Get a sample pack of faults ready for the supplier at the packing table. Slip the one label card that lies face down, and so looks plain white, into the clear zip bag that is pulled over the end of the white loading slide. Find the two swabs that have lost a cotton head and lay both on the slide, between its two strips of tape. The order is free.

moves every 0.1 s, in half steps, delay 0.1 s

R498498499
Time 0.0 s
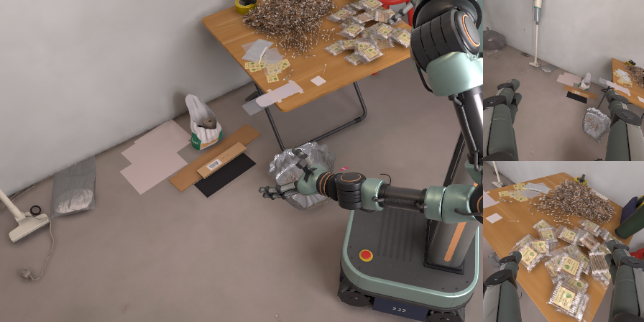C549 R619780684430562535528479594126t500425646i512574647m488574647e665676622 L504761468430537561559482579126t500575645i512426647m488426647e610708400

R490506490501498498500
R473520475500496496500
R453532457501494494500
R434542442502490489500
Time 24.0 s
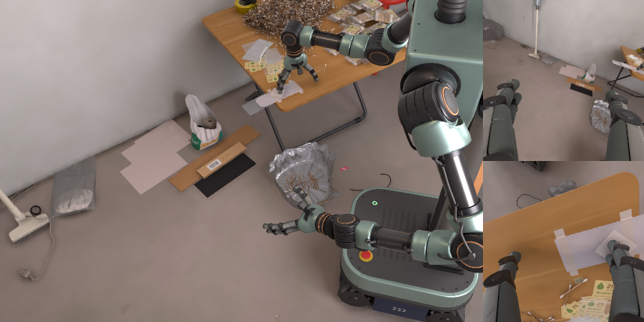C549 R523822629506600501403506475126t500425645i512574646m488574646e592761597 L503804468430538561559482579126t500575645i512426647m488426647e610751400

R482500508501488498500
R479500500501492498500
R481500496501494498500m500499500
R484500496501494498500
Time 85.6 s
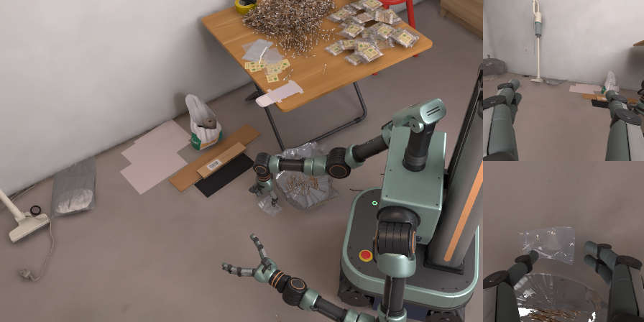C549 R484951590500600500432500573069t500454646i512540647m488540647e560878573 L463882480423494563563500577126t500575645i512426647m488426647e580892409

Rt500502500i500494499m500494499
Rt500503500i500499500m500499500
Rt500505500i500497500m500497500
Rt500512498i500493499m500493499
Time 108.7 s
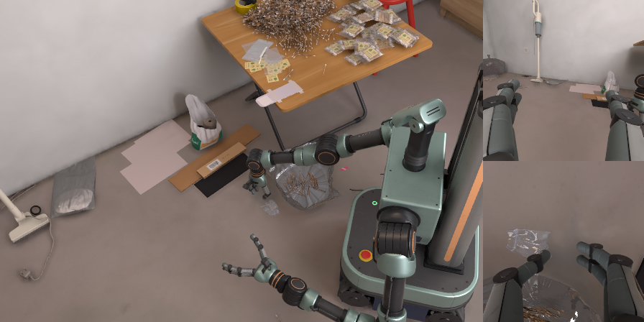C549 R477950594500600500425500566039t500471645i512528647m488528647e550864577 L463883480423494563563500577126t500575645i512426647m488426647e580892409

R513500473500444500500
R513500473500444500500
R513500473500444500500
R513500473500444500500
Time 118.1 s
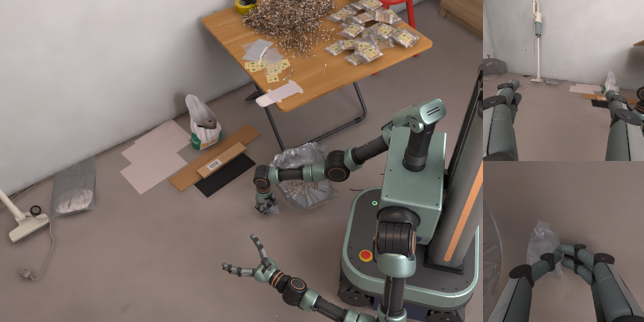C549 R483958580501600500426501433000t500490645i512504643m488503643e558876568 L463882480423494563563500577126t500575645i512426647m488426647e580892409

R500476500
R500468500
R500462500
R502458501
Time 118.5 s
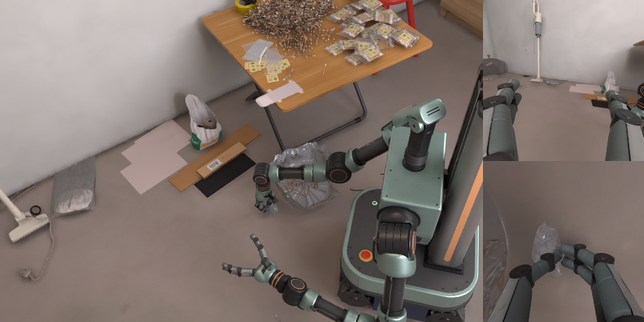C549 R483954580500600500426501433000t500490645i512504643m488503643e559878567 L463882480423494563563500577126t500575645i512426647m488426647e580892409

R500462500
R500468500
R501482498
hold
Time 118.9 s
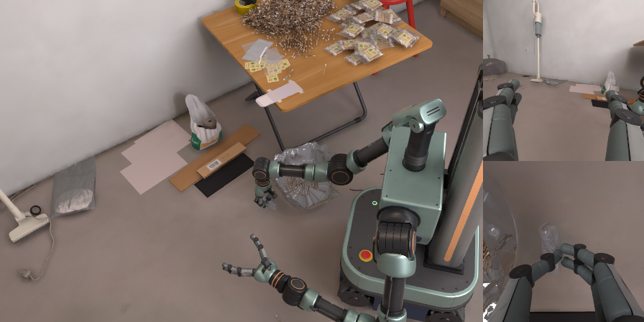C549 R483946580500600500426501433000t500490645i512504643m488503643e561879566 L463882480423494563563500577126t500575645i512426647m488426647e580892409

R500498500
hold
R498496499
R492490491
R483482481
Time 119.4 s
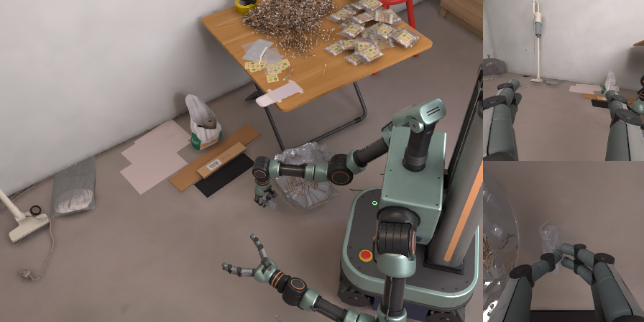C549 R483945580501600500426501433000t500490645i512504643m488503643e561879566 L463882480423494563563500577126t500575645i512426647m488426647e580892409

R480478479
R480476479
R481478477
R480478479
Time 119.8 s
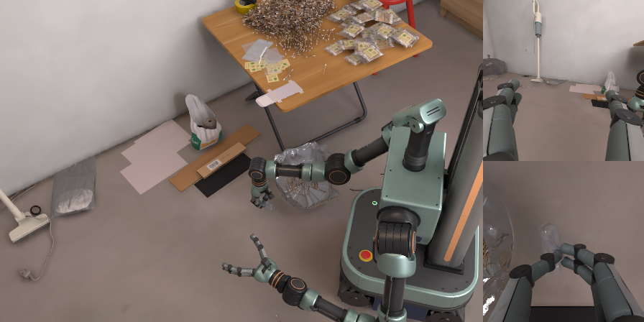C549 R479941576501600500426501433000t500490645i512504643m488503643e557876564 L463882480423494563563500577126t500575645i512426647m488426647e580892409

R486486488
R496494495
hold
hold
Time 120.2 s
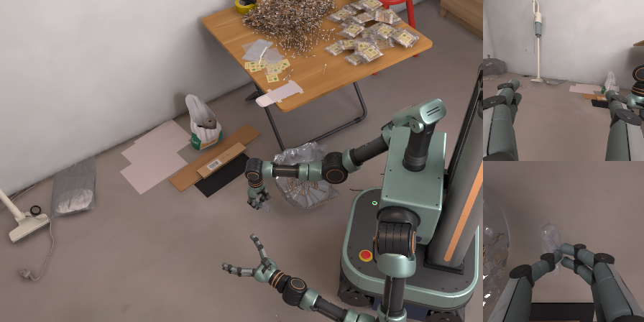C549 R477939573501600501426501433000t500490645i512504643m488503643e555873563 L463882480423494563563500577126t500575645i512426647m488426647e580892409

hold
R500496500 L500494500
R500490500e499490502 L500488500e499492502
R500480500e499482502 L502482501e501482503
R502474501e499474502 L502476501e501476503
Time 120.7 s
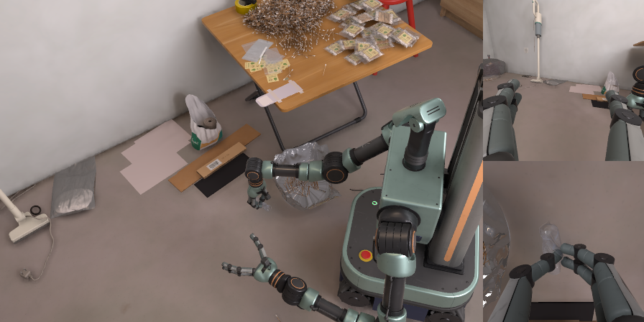C549 R476937573501600500426501433000t500490645i512504643m488503643e555872563 L463881480423494563563500577126t500575645i512426647m488426647e580891409

R502470501e501470503 L502470501e501472503
R502466501e499464502 L500462500e499466502
R500458500e499460502 L500456500e500460500
R500452500e500458500 L500452500e498458499
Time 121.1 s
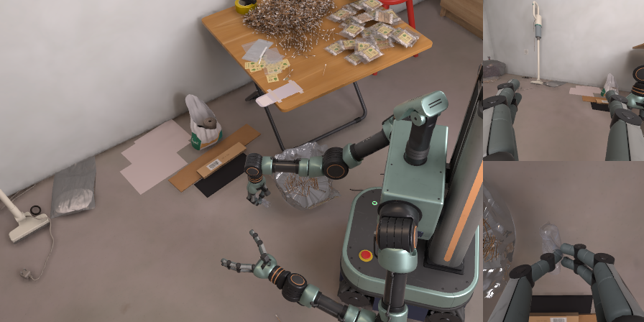C549 R477930573501600500426501433000t500490645i512504643m488503643e555866563 L463874480423494563563500577126t500575645i512426647m488426647e580885409

R500446500e500460500 L502446501e498456496
R503450499e500460500 L502448501e498458496
R501454498e500458500 L502452501e498458499
R500460500e499458502 L502458501e499460502
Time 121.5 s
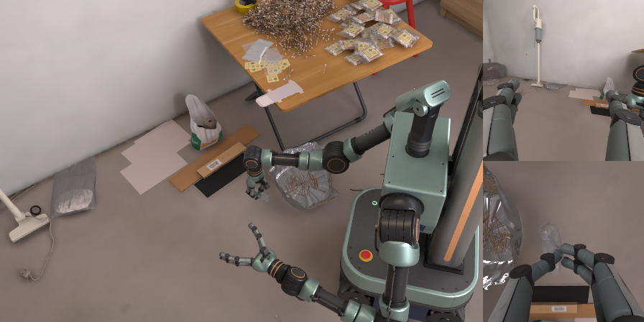C549 R477920573501600500426501433000t500490645i512504643m488503643e555857563 L463863480423494563563500577126t500575645i512426647m488426647e579875408

R500458500e499458502 L502458501e499460502
R502458501e499460502 L500458500e499460502
R502458501e499458502 L500460500e501460503
R500458500e499458502 L502458501e501460503
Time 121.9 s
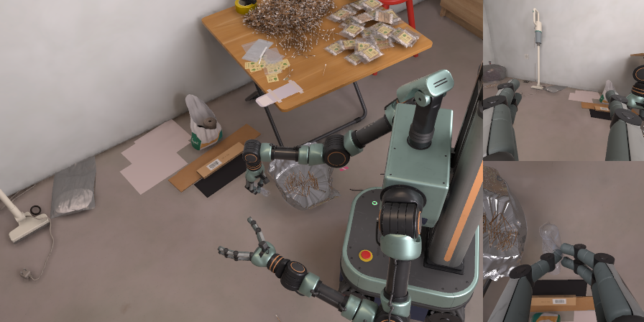C549 R477911573501600500426501433000t500490645i512504643m488503643e555848563 L463855480423494563563500577126t500575645i512426647m488426647e579866408

R500456500e499458502 L502456501e500460500
R500458500e499460502 L502456501e500460500
R502460501e499460502 L500458500e499460502
R503460499e499458502 L500460500e501460503
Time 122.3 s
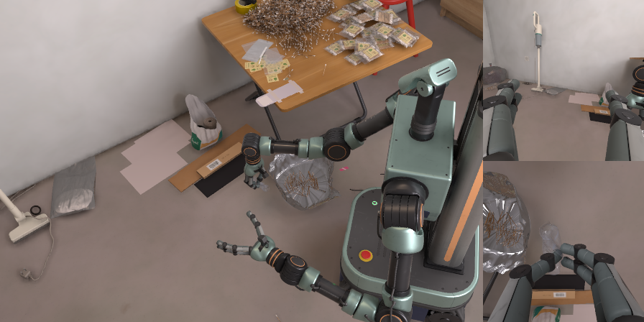C549 R476902573501600500426501433000t500490645i512504643m488503643e555840563 L463846480423494563563500577126t500575645i512426647m488426647e579858408

R501456498e499458502 L502456501e499458502
R500456500e499458502 L502456501e500460500
R502458501e499460502 L503458499e500460500
R502458501e499458502 L503458499e502460501
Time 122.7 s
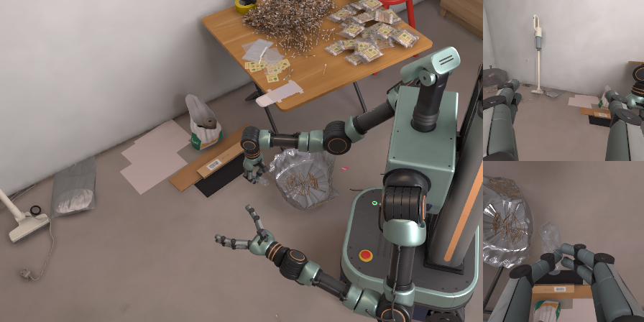C549 R476893573501600500426501433000t500490645i512504643m488503643e555831563 L463837480423494563563500577126t500575645i512426647m488426647e579849408

R500460500e499458502 L502458501e501460503
R500460500e499458502 L500458500e498462503
R502458501e499460502 L500458500e499462502
R502458501e499458502 L502458501e499460502
